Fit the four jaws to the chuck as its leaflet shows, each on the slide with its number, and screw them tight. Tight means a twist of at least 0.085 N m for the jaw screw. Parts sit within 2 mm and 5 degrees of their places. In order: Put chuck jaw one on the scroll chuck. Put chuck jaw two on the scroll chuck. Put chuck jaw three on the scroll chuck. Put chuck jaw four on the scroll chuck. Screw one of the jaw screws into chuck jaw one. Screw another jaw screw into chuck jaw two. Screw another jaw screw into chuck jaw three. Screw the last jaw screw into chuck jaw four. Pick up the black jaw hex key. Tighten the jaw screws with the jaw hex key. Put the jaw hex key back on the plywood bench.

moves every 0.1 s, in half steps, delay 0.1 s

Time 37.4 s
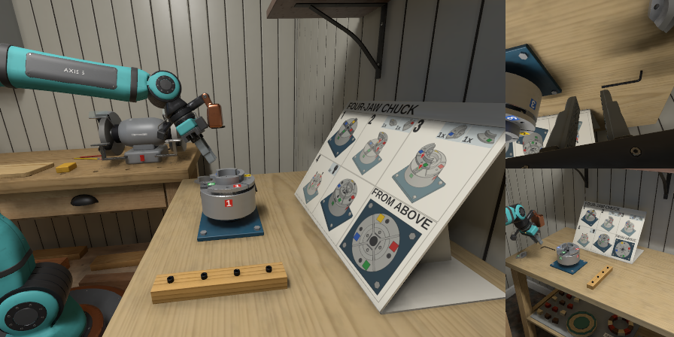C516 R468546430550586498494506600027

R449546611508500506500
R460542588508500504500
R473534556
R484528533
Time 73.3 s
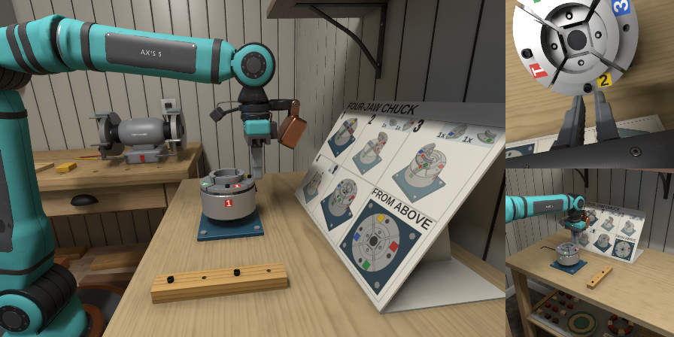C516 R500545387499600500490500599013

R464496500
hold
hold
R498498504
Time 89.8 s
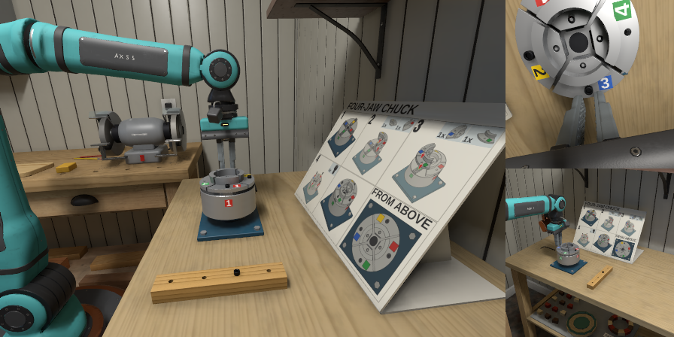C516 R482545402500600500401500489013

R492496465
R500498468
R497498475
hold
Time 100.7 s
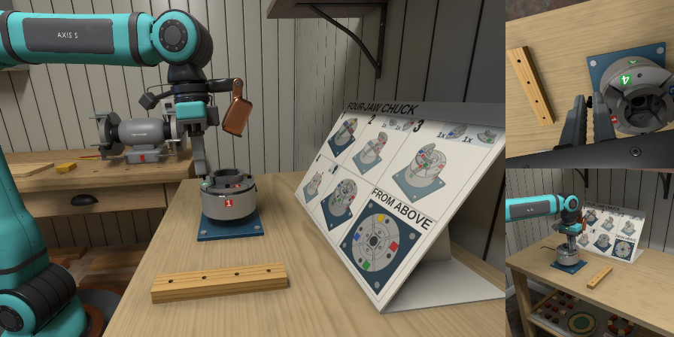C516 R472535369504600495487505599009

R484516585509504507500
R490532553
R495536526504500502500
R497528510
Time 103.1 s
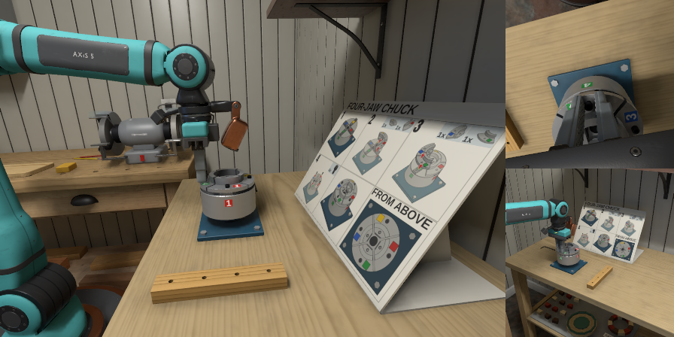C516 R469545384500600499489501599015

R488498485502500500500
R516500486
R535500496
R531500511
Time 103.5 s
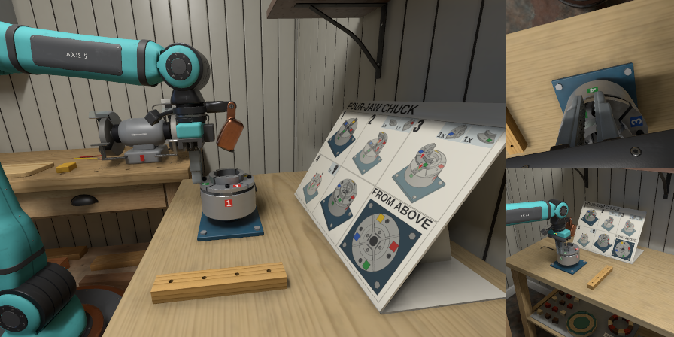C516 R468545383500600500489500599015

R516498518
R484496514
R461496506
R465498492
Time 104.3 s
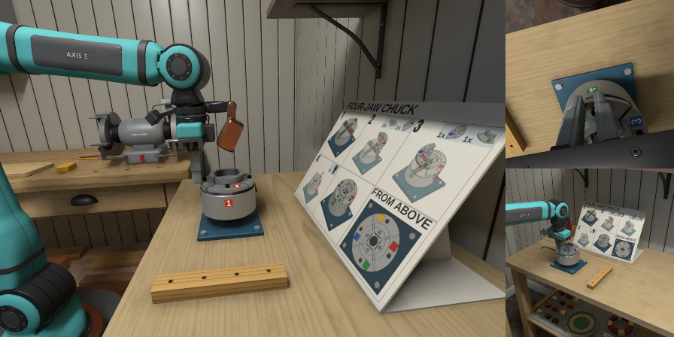C516 R468545383500600500489500599015

R514498518
R482498514
R461498504
R465498492
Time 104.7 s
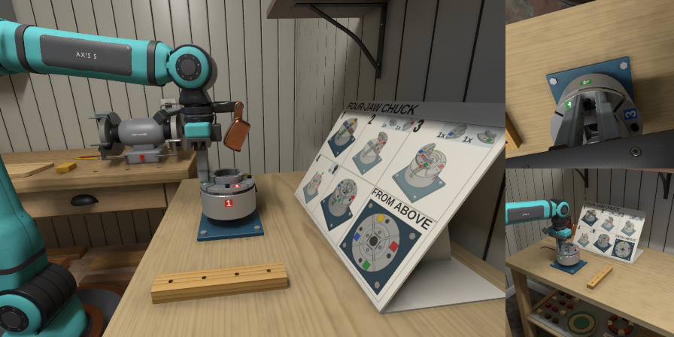C516 R470545384500600500489500599015

R480496484
R513498487
R535498496
R531500511
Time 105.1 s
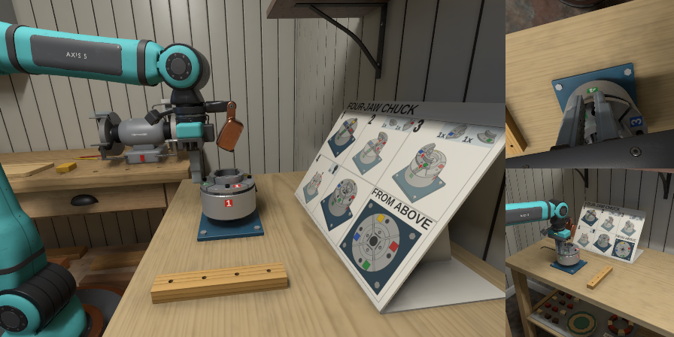C516 R468545383500600500489500599015

R514498518
R482498514
R461496504
R465496492
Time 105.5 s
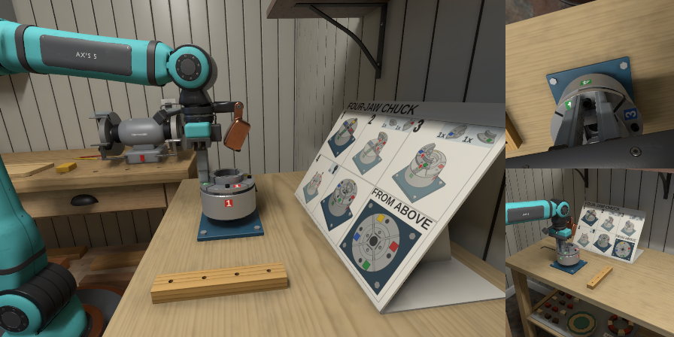C516 R470545385500600500489500599015

R482496484
R514498485
R535500496
R531500511
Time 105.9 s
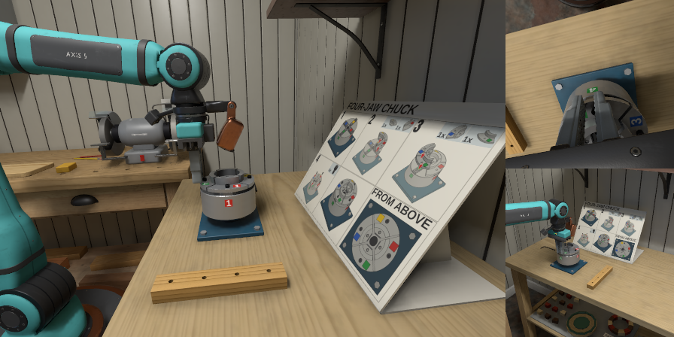C516 R468545383500600500489500599015

R516500518
R482498514
R461496506
R465496492
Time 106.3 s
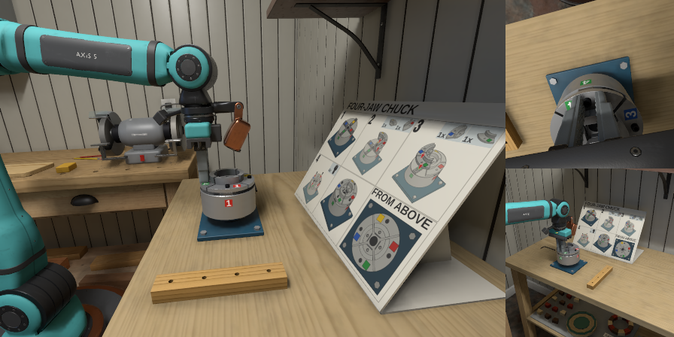C516 R470545385500600500489500599015

R482496484
R514498485
R535500494
R532498501
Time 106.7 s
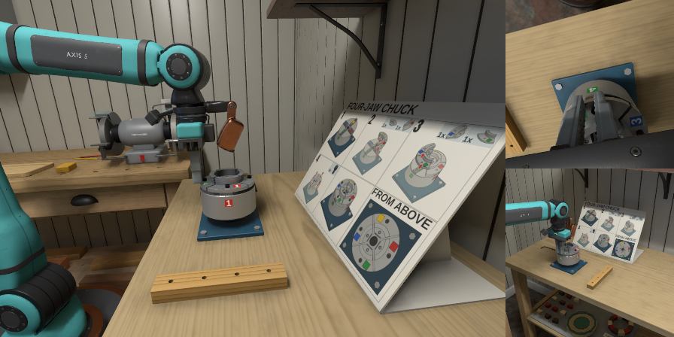C516 R468545383500600500489500599015

R520498498
hold
hold
R497498506
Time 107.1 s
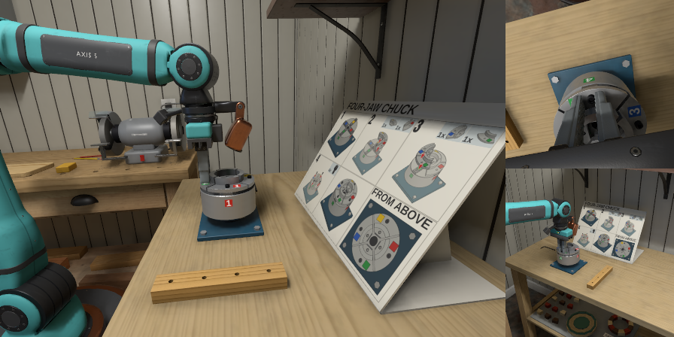C516 R471545383500600501489499599015

R494498515
R478498514
R463498504
R463496490
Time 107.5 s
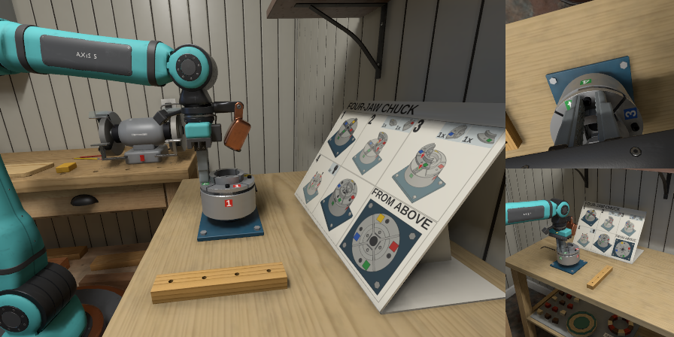C516 R470545384500600500489500599015

R480496484
R511498487
R535500496
R531498511
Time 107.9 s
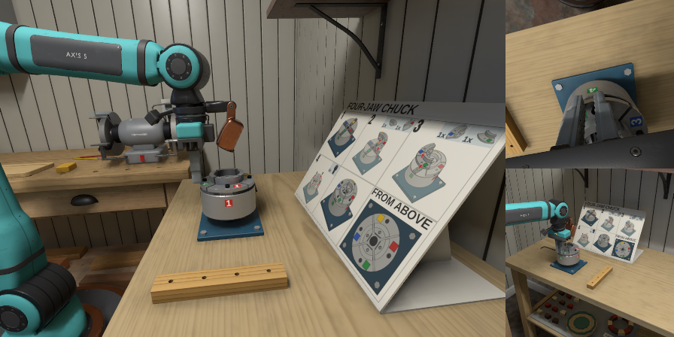C516 R468545383500600500489500599015

R514498518
R482498514
R461498504
R465498492
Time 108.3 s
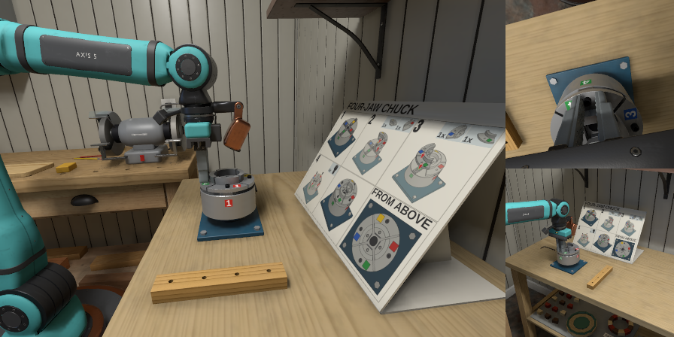C516 R470545384500600500489500599015

R482496484
R514498485
R535498496
R531500511
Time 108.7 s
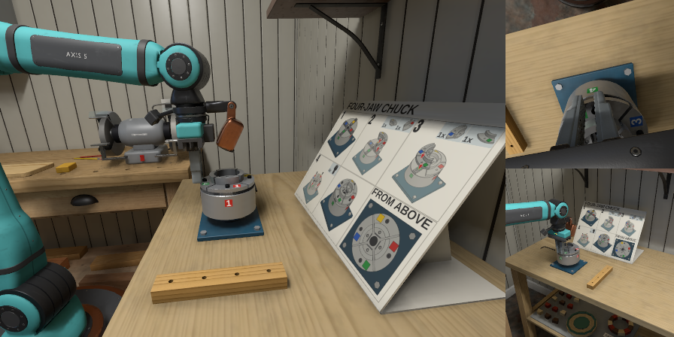C516 R468545383500600500489500599015

R516500518
R484498514
R461496504
R463496492
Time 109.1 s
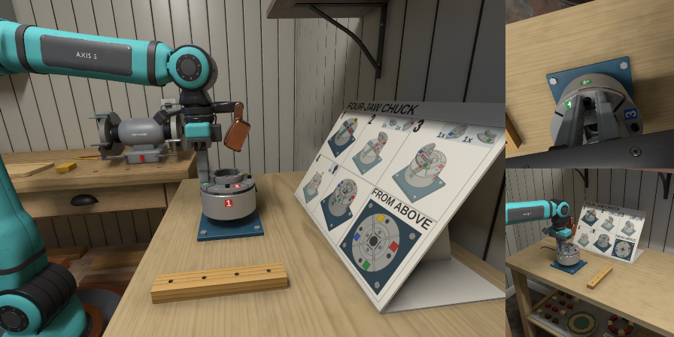C516 R470545385500600500489500599015

R480496484
R511498487
R537500496
R531500511
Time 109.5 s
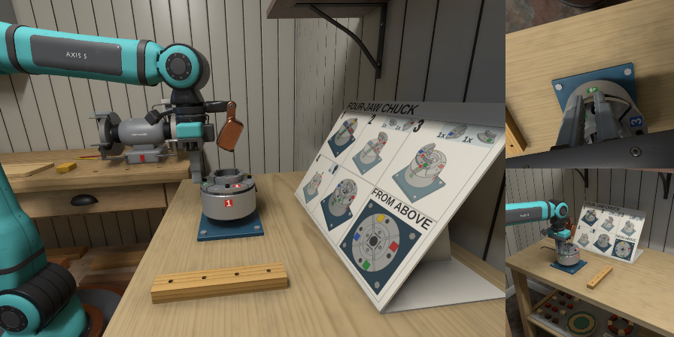C516 R467545383500600500489500599014

R524500521
R488498515
R461496506
R463496492
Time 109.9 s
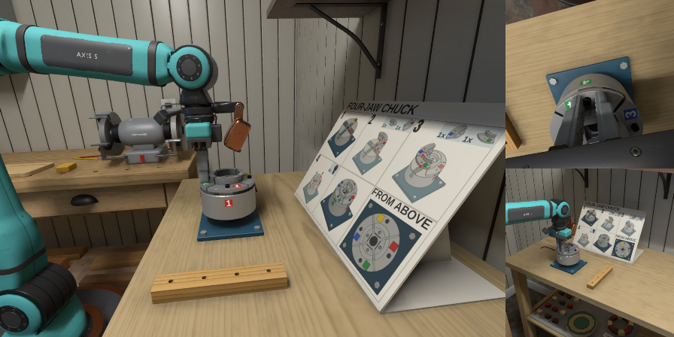C516 R470545385499600500489500599016

R480496484
R512498485
R535498496
R531500511
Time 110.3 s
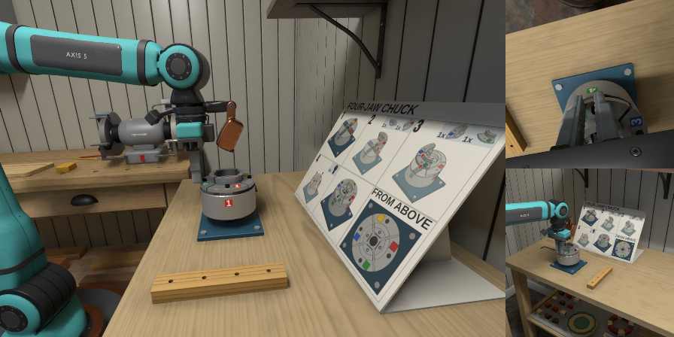C516 R467545383500600500489500599014

R526500521
R512500519
R497500512501500494510
R478498498
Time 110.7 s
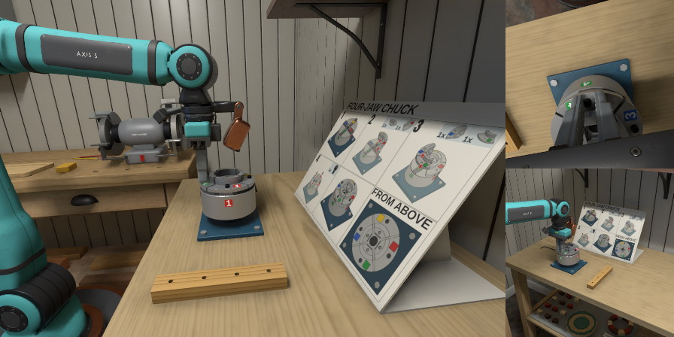C516 R470545385499600500489500599015

R479494492
R493486491
R502486496
R506488501
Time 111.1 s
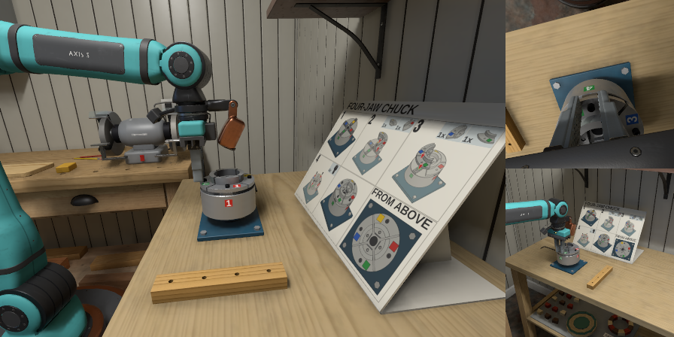C516 R468544384500600500489500599022

hold
hold
hold
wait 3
R496486500
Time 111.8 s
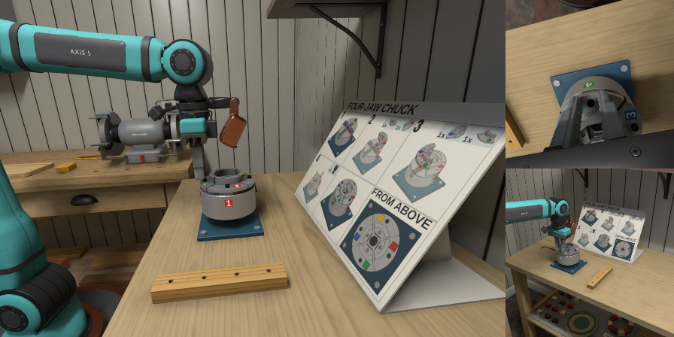C516 R469543384500600500489500599022

R496470502500502498500
R496452514496510496500
R501446530491520493500
R512462559481538486500
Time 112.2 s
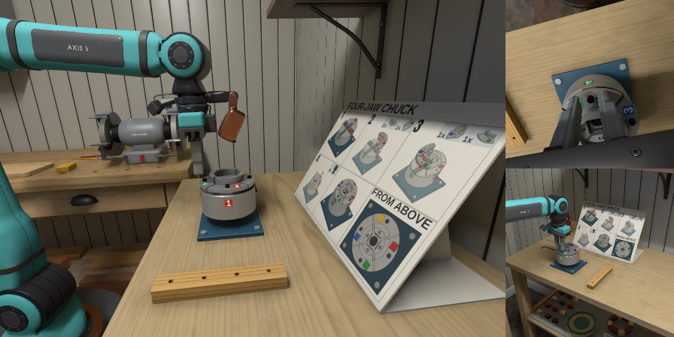C516 R468539384501600500490500600022

R523486584475556480500
R532514600472566474500
R538530603471570471503
R543542599473570469500
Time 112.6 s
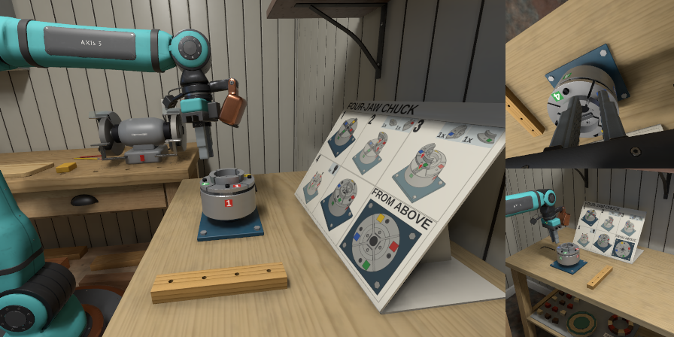C516 R472535397509598485520513597022

R548550594475570468500
R555558587478570468500
R558562581478572469500
R560564577479572471500
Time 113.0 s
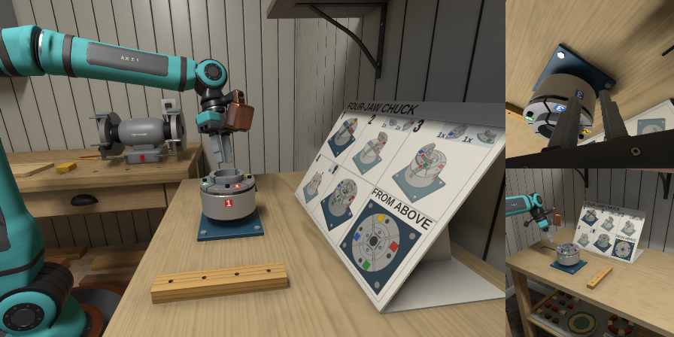C516 R480544414515592463562520576025

R560562577478570471500
R556558575478568469500
R552550570479562469500
R543542561482552472500
